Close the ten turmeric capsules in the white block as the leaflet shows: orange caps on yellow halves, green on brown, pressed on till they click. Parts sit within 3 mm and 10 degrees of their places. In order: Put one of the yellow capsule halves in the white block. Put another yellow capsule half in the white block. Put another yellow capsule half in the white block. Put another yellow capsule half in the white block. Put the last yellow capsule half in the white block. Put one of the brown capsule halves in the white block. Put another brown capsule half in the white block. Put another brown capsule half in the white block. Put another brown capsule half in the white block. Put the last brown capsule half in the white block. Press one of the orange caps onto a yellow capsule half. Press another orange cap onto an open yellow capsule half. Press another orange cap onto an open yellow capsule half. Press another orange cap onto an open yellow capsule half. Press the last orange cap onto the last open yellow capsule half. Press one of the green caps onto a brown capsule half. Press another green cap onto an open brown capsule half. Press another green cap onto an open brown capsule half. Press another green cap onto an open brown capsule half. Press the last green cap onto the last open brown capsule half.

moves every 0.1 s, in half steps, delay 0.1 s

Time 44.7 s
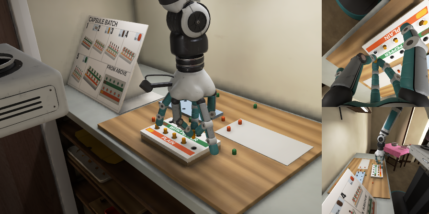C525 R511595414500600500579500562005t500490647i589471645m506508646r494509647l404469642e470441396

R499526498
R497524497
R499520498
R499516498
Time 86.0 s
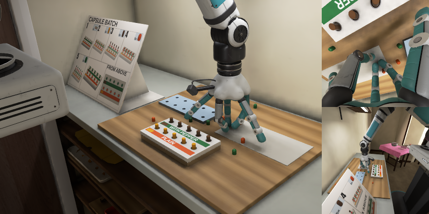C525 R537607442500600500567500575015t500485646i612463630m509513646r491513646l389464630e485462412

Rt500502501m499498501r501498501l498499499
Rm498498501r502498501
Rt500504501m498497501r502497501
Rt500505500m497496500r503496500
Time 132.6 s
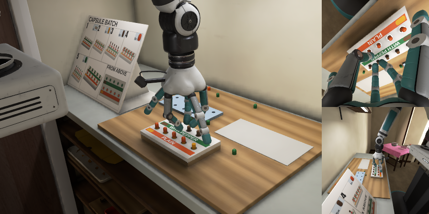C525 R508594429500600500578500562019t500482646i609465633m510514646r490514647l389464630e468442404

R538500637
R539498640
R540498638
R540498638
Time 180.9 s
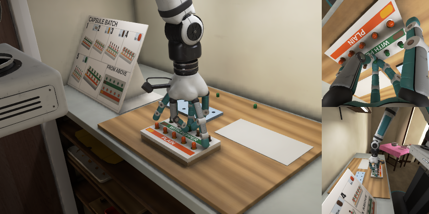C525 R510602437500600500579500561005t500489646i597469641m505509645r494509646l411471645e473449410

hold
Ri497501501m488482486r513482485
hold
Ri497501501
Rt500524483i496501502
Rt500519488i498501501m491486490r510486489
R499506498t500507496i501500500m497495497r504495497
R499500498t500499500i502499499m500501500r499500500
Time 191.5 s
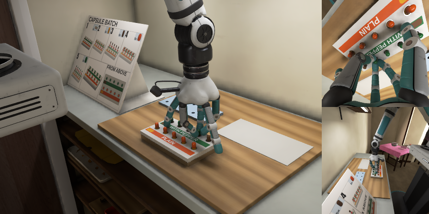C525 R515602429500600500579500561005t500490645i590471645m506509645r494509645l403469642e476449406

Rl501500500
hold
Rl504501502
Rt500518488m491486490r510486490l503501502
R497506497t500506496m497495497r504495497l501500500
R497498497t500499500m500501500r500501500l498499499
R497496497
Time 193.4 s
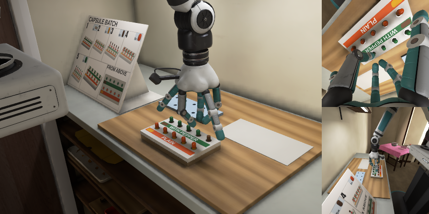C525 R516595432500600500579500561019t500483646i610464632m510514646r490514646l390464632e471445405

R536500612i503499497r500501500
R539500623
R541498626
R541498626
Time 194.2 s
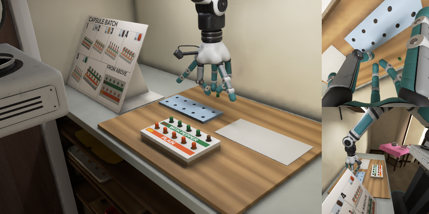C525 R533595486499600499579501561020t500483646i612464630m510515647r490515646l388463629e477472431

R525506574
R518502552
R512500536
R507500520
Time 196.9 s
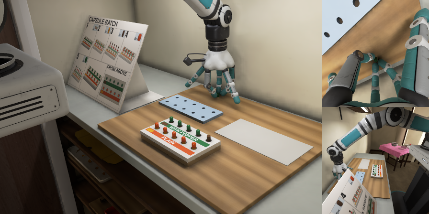C525 R539608503500600500578500562014t500486646i611464631m509512646r491512646l388464630e480492438

Rt500503501m498497501r502497501
Rt500504500m497496500
R499502496t500506500m496495500r504495500
Rt500502499m498498499r501498499
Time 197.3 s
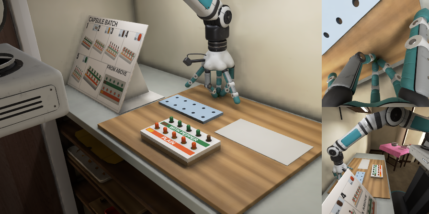C525 R539608503500600500578500562010t500488647i610464632m508511648r492511647l387464629e480492438

Rt500505497i502499498m497496497r503496497l502500502
Rt500509494i499500501m495494495r504494495l506502505
Rt500510494i496502504m494492494r505493495
R497498495i494502505l506502505
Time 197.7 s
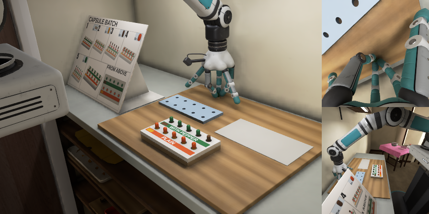C525 R539608503500600500578500562008t500489647i609464633m507510647r493510647l391465632e480492438

R497492495i493502505l506502505
R499478496i494502504m496493495l506502505
R500462494i495502504l506502504
R496446476i494502504l506502504
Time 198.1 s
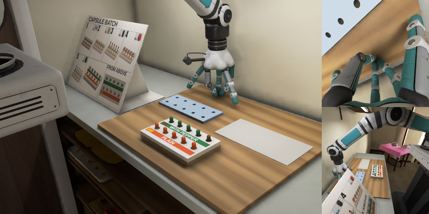C525 R539606502500600500578500562007t500489647i602467638m506510647r493510647l397467637e479490438

R489440452l507502504
R483448421i498501501l507502504
R475460393i498501501m496493496l506502503
R472474371i498501501l505502503
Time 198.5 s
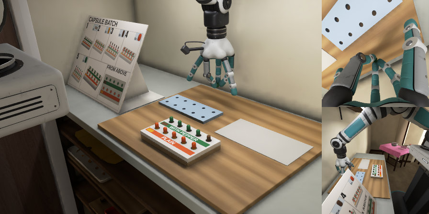C525 R537595493500600500578500562007t500489647i596469642m507510646r493510647l404469642e477474432

R469486360i497501502l505501502
R467496353
R467498352
R468498356
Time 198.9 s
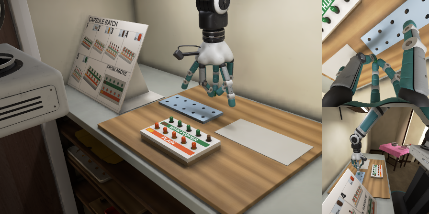C525 R529592459500600501578499562008t500489647i594470644m507510647r493510647l411471645e474452414

R468498364
R472500382
R477500402
R483498428
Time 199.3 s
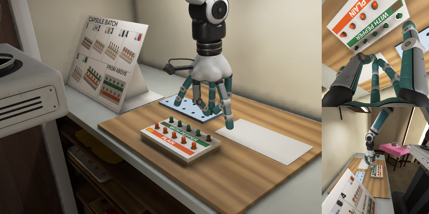C525 R523592432500600501578499562008t500489647i593470644m507510647r493510647l411471645e472444402

R488498450
R493498469
R496500483
hold
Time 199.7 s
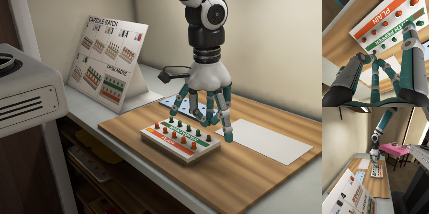C525 R521592422500600500578500562008t500489647i593470644m507510647r493510647l411471645e472443399

hold
hold
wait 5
R498498500
hold
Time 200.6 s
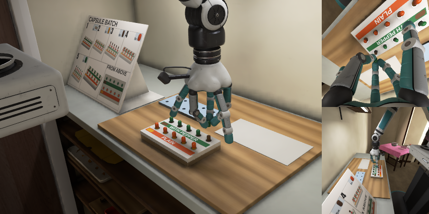C525 R521592422500600500578500562008t500489647i593470644m507510647r493510647l411471645e472443399

hold
R499510498
R500520500
R500524500
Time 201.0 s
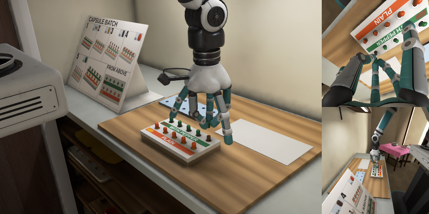C525 R521594422500600500578500562008t500489647i593470644m507510647r493510647l411471645e473444400

R500524500
R499522498
R500520498
R500514498
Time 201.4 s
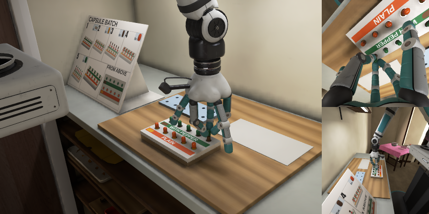C525 R521599422500600500578500562008t500489647i593470644m507510647r493510647l411471645e477447401

R498508500
R498504500
hold
hold
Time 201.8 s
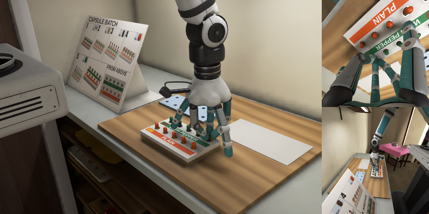C525 R521601423500600500578500562007t500489647i593470644m507510647r493510647l411471645e477448402

hold
R499502498t500515490i502499498m493489493r508489492l497499499
R499506498t500523483i503499498m489482487r513483486
R499508498t500525481i501499499m487481485r514481484l498500499
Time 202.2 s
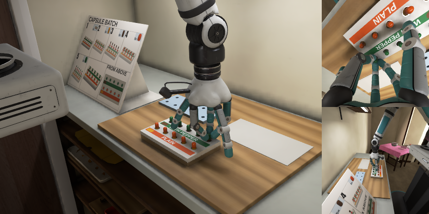C525 R521601423500600500578500562007t500490646i594470643m507510647r493510646l410470644e478448402

R500508498t500524482i498501501m487480485r513480484l501501500
R500510498t500523483r512480484l502501501
R499514498i497501501
R498516500i497501501
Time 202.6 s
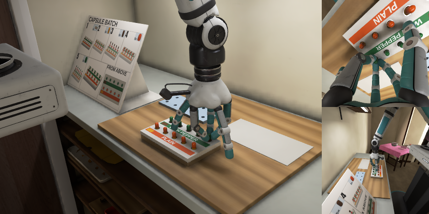C525 R521602422500600500578500562006t500491645i593470643m507509646r494510646l410471644e478449402

R498516500i497501501m486480484r512481485
R499516498
hold
hold
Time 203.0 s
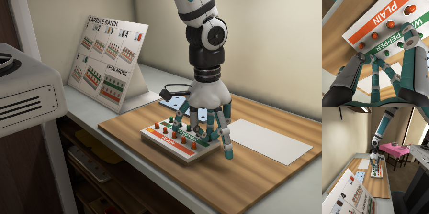C525 R521602423500600500578500562005t500490646i590471645m506509646r494509646l411471645e478449402

R499508498t500513492m493490493r507490493
R499500498t500499500m500499500r500499500
R500496498m501500500r500501500
R499496498m500501500r500501500
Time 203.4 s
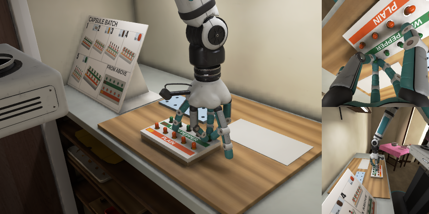C525 R521602423500600500578500562008t500488646i590471645m507509646r493510646l411471645e478449402

R499496498t500501499m500501499r500501499
R498496500t500500499m500501499r499501499
R498496500t500496499m502503499r498503499
R499492498r498503500
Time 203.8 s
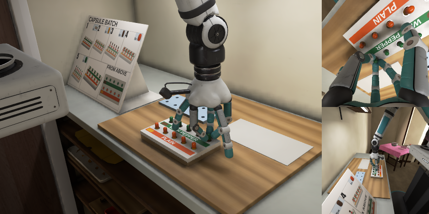C525 R521601423500600500578500562011t500487646i590471645m508511646r492511646l411471645e478449402

R497476495i502499499m502503500l498499499
R491458494t500498501i511496494r499501501l488496493
R471440483i516495491m501501501r499501501l487496492
R452426471i515495490l487496492
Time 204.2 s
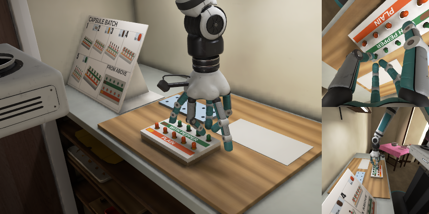C525 R518593421500600500578500562019t500483646i599468640m510514646r490514646l402468640e471442398

R437418462i512496491l489496492
R434418459i508497493l491497493
R445426466l492498494
R459438475i502499498
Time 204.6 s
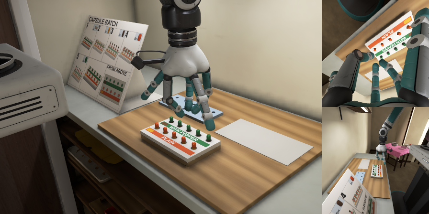C525 R505576413501600500578499562019t500482646i611464631m510514646r490514646l390464632e452429389

R477458484i502499498l497499497
R490476491
R497488497
R499496498i501500499
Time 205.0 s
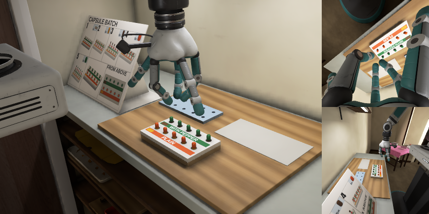C525 R502570411500600500578500562019t500482646i612463630m510514646r490514646l388464629e445427385

Rr499500500
hold
hold
hold
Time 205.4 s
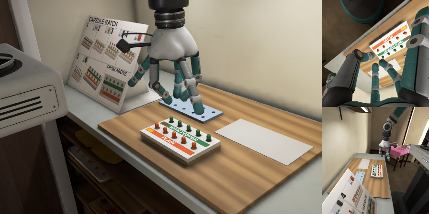C525 R502569411500600500578500562019t500482646i611464631m510514646r489514646l387463629e445426385

hold
hold
hold
hold
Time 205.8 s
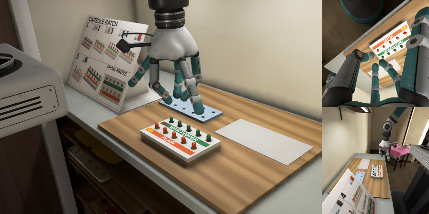C525 R502569411500600500578500562019t500482646i611464631m510514646r489514646l387463629e445426385

done
